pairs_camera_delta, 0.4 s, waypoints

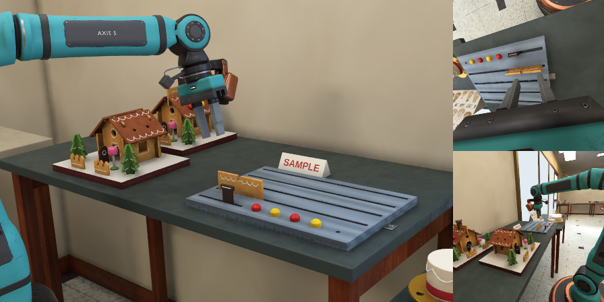R -32 -45 1351, 25 96 9, -72 12 69, 36. Camera 474, -4 -96 -27

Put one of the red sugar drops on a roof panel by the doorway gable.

position x=+101 y=+60 z=-106 rotation rx=+7.7 ry=-2.4 rz=+8.5
